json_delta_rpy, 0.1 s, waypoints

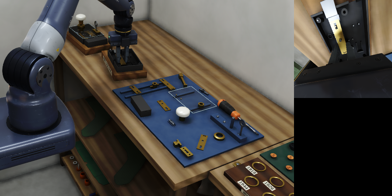R 505 282 53, 0 0 -100, 98 -19 0, 21. Base. Camera -147 -972 755, 45 72 -53, 87 -50 7

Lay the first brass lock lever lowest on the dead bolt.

{"arm": {"position": {"x": 0.5, "y": -0.1, "z": -1.5}, "rotation": {"roll": 0.0, "pitch": -0.1, "yaw": -0.6}, "grip": 0.00}, "base": {"forward": -0.2, "left": 0.1, "turn_left": 0.0}}
